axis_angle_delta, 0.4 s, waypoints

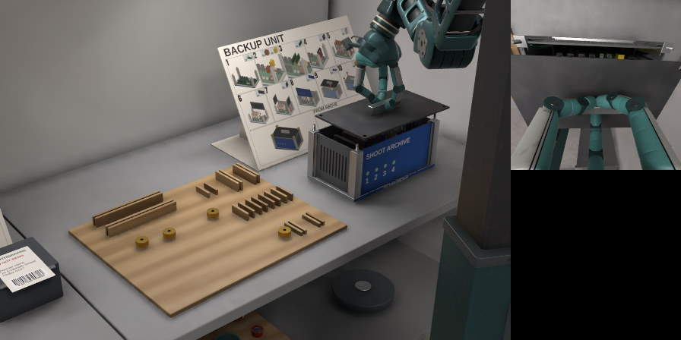R 528 -3 183, -6 -9 -99, 1 -100 9, 9, tips 0 -8 145, 8 4 147, -19 11 152. Base. Camera -926 557 816, 87 -17 -46, -19 -98 -1

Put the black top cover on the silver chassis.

position: 0.1 -0.1 -1.1; rotation: -0.80 -0.59 0.00 0.4; gripper: 0.7; thumb: 0.0 1.1 -0.7; index: -2.0 -1.2 -1.7; middle: 3.4 -1.9 -2.5
base: 0.0 0.0 0.0
